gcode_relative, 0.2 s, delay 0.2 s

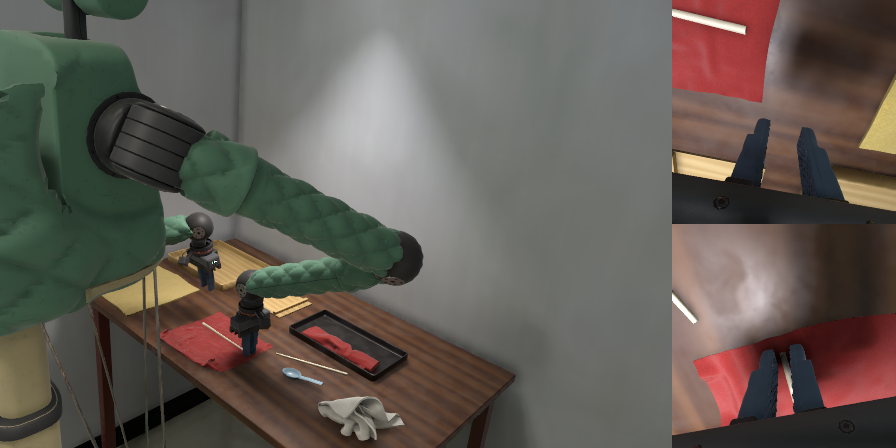R 495 -16 15, 0 -1 -100, -100 -1 0, 13. L 550 259 97, 17 0 -99, -1 100 0, 26. Base. Camera -443 -1088 957, 71 60 -35, 67 -74 9

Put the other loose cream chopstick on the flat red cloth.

T1 G91 G1 X0.1 Y-1.7 Z13.3 A0.0 B0.0 C0.2 S13.0
